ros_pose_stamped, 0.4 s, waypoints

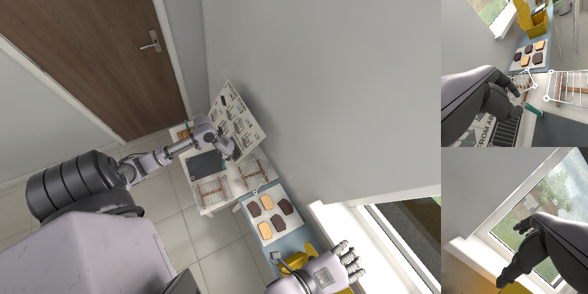R 427 -211 1128, 62 -24 -74, 75 -7 65, 96, tips 15 -12 123, 26 105 124, 5 106 125, -16 106 122, -40 102 103. L 387 293 960, 0 0 -100, -50 87 0, 8, tips 15 -30 124, 22 -63 125, 5 -44 74, -11 -40 66, -27 -37 60. Base. Head 55 65. Camera 195 50 1722, 24 35 -90, 82 -57 0
right_pose: {position: {x: 0.4266, y: -0.2109, z: 1.1282}, orientation: {x: 0.710, y: 0.606, z: 0.171, w: 0.314}}
right_gripper: {position: 0.0960}
right_thumb: {thumb_x: 0.0150, thumb_y: -0.0121, thumb_z: 0.1231}
right_index: {index_x: 0.0259, index_y: 0.1054, index_z: 0.1244}
right_middle: {middle_x: 0.0050, middle_y: 0.1063, middle_z: 0.1253}
right_ring: {ring_x: -0.0161, ring_y: 0.1062, ring_z: 0.1217}
right_little: {little_x: -0.0397, little_y: 0.1020, little_z: 0.1032}
left_pose: {position: {x: 0.3867, y: 0.2931, z: 0.9597}, orientation: {x: -0.257, y: 0.966, z: -0.001, w: 0.000}}
left_gripper: {position: 0.0083}
left_thumb: {thumb_x: 0.0150, thumb_y: -0.0298, thumb_z: 0.1244}
left_index: {index_x: 0.0218, index_y: -0.0625, index_z: 0.1253}
left_middle: {middle_x: 0.0050, middle_y: -0.0436, middle_z: 0.0739}
left_ring: {ring_x: -0.0113, ring_y: -0.0397, ring_z: 0.0661}
left_little: {little_x: -0.0270, little_y: -0.0374, little_z: 0.0601}
base: {forward: 0.0000, left: 0.0000, turn_left: 0.000}
head: {pan: 0.966, tilt: 1.127}

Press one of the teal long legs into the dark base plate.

right_pose: {position: {x: 0.4266, y: -0.2110, z: 1.1282}, orientation: {x: 0.710, y: 0.606, z: 0.171, w: 0.314}}
left_pose: {position: {x: 0.3872, y: 0.2912, z: 0.9506}, orientation: {x: -0.257, y: 0.966, z: -0.001, w: 0.000}}
left_gripper: {position: 0.0082}
left_thumb: {thumb_x: 0.0151, thumb_y: -0.0294, thumb_z: 0.1243}
left_index: {index_x: 0.0219, index_y: -0.0620, index_z: 0.1257}
left_middle: {middle_x: 0.0050, middle_y: -0.0436, middle_z: 0.0738}
left_ring: {ring_x: -0.0114, ring_y: -0.0396, ring_z: 0.0661}
left_little: {little_x: -0.0270, little_y: -0.0376, little_z: 0.0604}
base: {forward: -0.0001, left: 0.0000, turn_left: 0.000}
head: {pan: 0.963, tilt: 1.127}
